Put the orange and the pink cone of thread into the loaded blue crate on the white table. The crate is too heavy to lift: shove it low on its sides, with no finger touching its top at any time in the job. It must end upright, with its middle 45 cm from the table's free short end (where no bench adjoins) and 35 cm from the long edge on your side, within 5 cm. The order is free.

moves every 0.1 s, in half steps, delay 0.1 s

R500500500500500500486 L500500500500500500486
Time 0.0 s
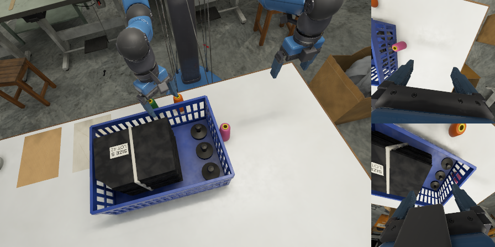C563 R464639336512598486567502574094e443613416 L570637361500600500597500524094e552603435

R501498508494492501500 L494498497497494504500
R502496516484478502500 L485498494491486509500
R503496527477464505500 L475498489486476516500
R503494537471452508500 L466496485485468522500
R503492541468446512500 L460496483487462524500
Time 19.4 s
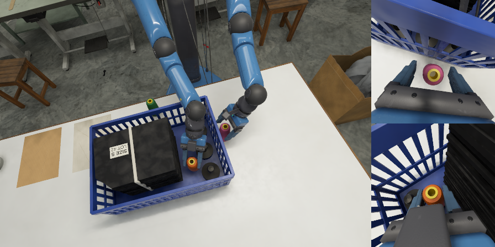C563 R483699299487571431402500518048e459648412 L516701338453587482464500593080e539640427

hold
R500508502
L498500498
hold
hold
L500500498
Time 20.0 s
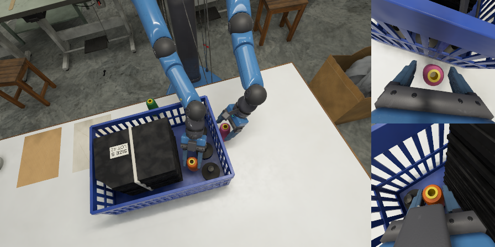C563 R483699299487571431402500518048e459648412 L516701337453587482464500593080e539640427

hold
R500500500500500500500
hold
hold
R500500500
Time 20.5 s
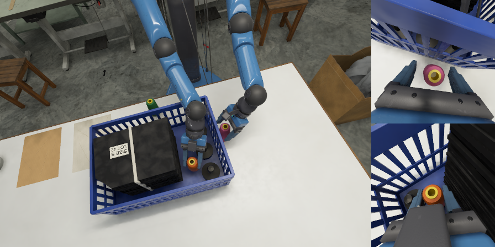C563 R483699299487571431402499518048e459649412 L516701337453587482464500593080e539640427

hold
R500498500
hold
hold
hold
R500498502500500500512 L500500500500500500460
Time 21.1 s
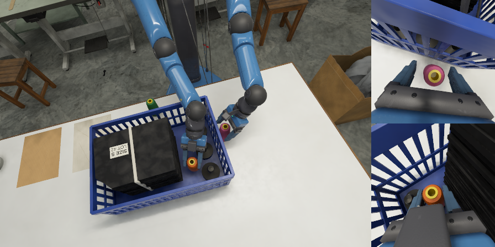C563 R483698299487571431402500518048e459648412 L516701337453587482464500593080e539640427

L500500500500500500460
L500498502500500500460
hold
R500500500 L500500500500500500460
L500498500500500500460
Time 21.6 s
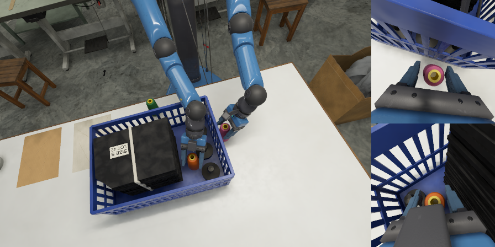C563 R483698299487571431402500518060e459649412 L516701337453587482464500593056e539640427

L500498500500500500460
L500500500500500500490
R500496502 L500496500500500500490
R500482502502500498500 L502476500498500500490
R500464502504498499500 L504450501498498500500
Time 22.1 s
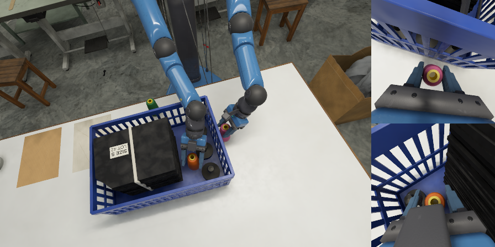C563 R483698299487572432402500518060e459648412 L516700337453587482464500593046e539639427

R502434502504494501500 L506426503498494498500
R507414507502490502500 L508412503496492497500
R517410512499482504500 L512402504492490497500
R522418519499472508500 L514400504492486497500
R520432519497466510500 L512398502492484497500
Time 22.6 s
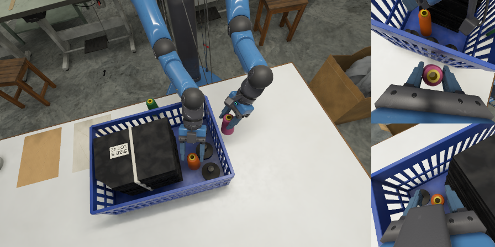C563 R486678301494573432400497506060e458650413 L519678337457587475457505590046e539645430

R512448518495466509500 L506398499490484497500
R496458516493466509500 L494400497492482499500
R478460511491468509500 L481402493494482499500
R451464504491470511500 L459412489496480501500
R430464497491470511534 L439428486496480503500
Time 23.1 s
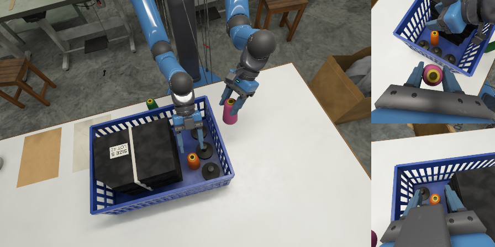C563 R484664305510568428404487475060e454656416 L517650336464585462442512581046e537642428

R412468492491474511500 L420460481497480506500
R403474489491480509500 L406490476499482508500
R399478487491484507500 L404514477501482508500
R399480485491486507500 L408526478503482506500
R399482485491488507500 L414540481507482505500
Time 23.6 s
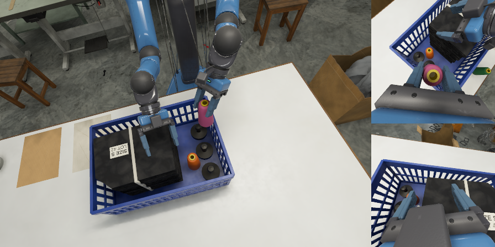C563 R459657302519563425413476457094e440659415 L494646331467583455428508569046e524637426

R399482485491490507500 L419552483510480503500
R399484485491490507500 L437566488510482501500
R399484485493490507500 L455574492510486501500
R399486485493490507500 L476566495506490501500
R399486485491488507500 L494550499
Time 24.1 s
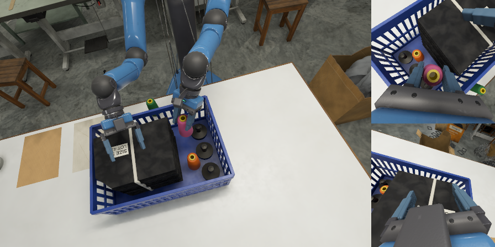C563 R431653297523559422420466450094e425657413 L476662327471586458418500557046e513632426

R399486487489488507500 L500528502
R399486489489488509500
R397490488489486511500
R396494490489484511500
R398502491486484512500
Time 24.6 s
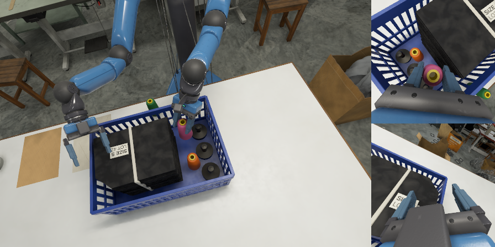C563 R402650293529553420430455444094e409651411 L476668327472586458417500556046e512634427

R400512491484484512500 L502500500
R404524493484484512500
R412532494484486512500
R432534497487490510500
R452528498491492507500
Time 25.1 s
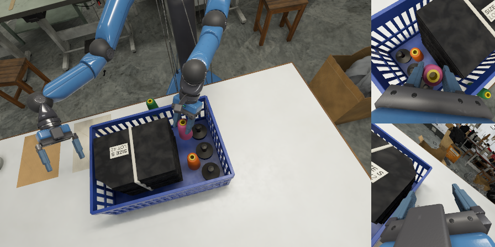C563 R376656291536545418444440443094e393640410 L476668326472586458417500556046e512634427

R476516499496496503500
hold
hold
hold
hold
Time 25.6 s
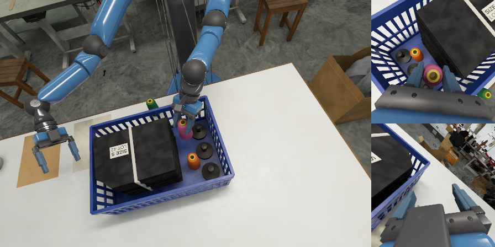C563 R372659291537543418447437443094e389635409 L476668326472586458417500556046e512634427

hold
L500496502
L499496504
hold
hold
hold
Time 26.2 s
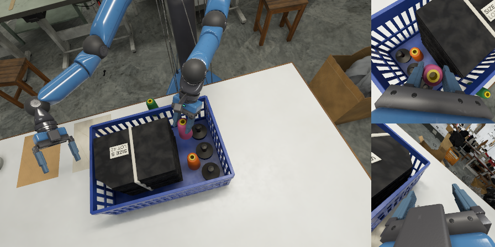C563 R372659291537543418447437443094e389635409 L476668327472586458417500556046e512634427

L500522500
L500548500502500500500
L502572502
L502582502
L502582502
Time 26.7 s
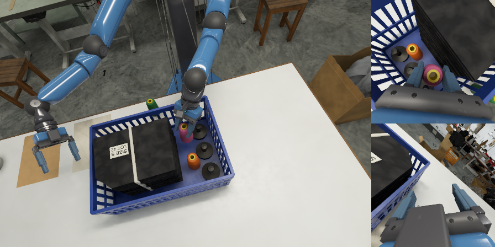C563 R372659291537543418447437443094e389635409 L476680327472587459417500556046e513636428

L502568500
L502552502
L500540502
L500530502
L500522502500500500514
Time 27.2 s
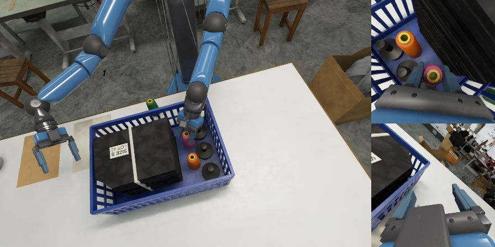C563 R372659291537543418447437443094e389635409 L476697327472587459417500556046e513637428

hold
L500502500
hold
L500496502
L500472500
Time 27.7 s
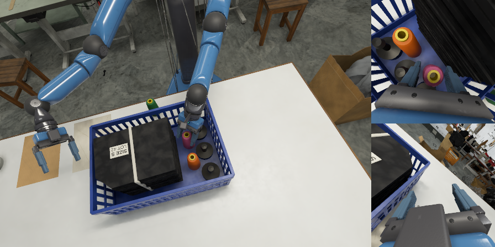C563 R372659291537543418447437443094e389635409 L476699327472587459417500556060e513636428

L502448500
L511424508498500498500
L524410515497498494500
L541410526493498489500
L554416533490498485500
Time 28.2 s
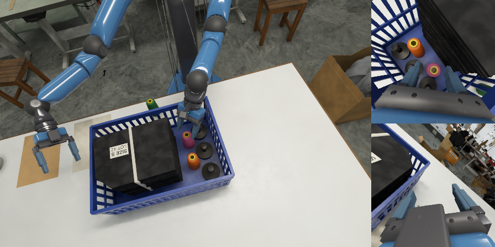C563 R372659291537543418447437443094e389635409 L480680329475587457417504555060e514642430

L567426541488496482500
L575434546488494480500
L580444549488494480500
L584448549489494478500
L588454550489494478500
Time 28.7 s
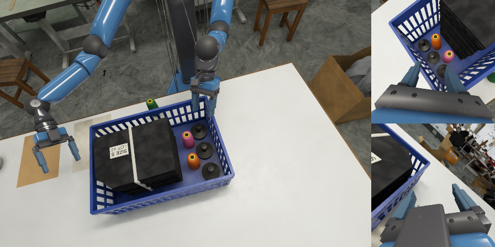C563 R372659291537543418447437443094e389635409 L499661341492584446417524550060e518655438

L592458548491494479500
L596464549490494481500
L596468549490496481500
L599474547492494481500
L601480548494494483500
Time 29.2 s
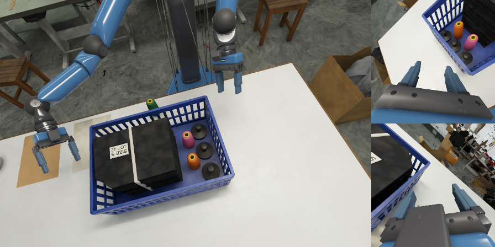C563 R372659291537543418447437443094e389635409 L525651355509577437421544543060e525663445

L601486546496494483500
L603488546496494483500
R500500500 L603490544496494485500
L603492544498494486500
L603492544500494486500
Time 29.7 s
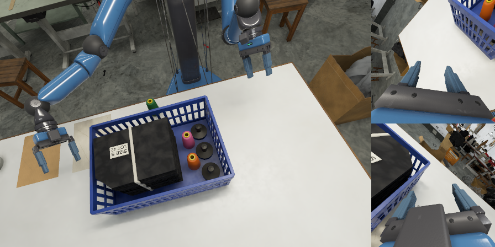C563 R372659291537543418447437443094e389635409 L552647368523572435426557536060e535670451

L603490546500492486500
L601490546500492488500
L599486545500494488500
L599480547498494488500
L596478549500494486500
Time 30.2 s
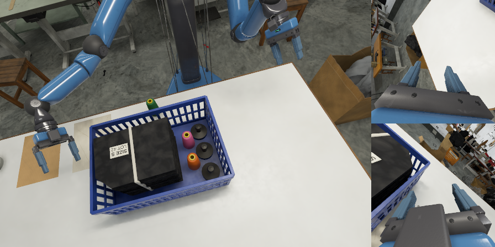C563 R372659291537543418447437443094e389635409 L581644380536568436432566532060e547672457

L596476549500494486500
L596474549500494488500
L594472549500494488500
L594472549500494486500
L594472549500494486500
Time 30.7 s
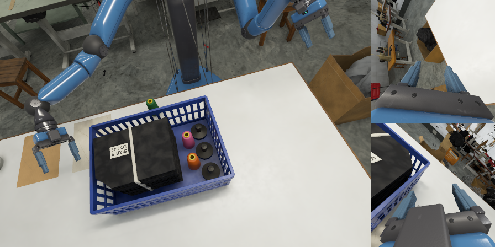C563 R372659291537543418447437443094e389635409 L607637394547562437439574528060e560672461

L589474546500494488500
L574480538501496492500
L553486529501496494500
L526492516501498496500
L508496503
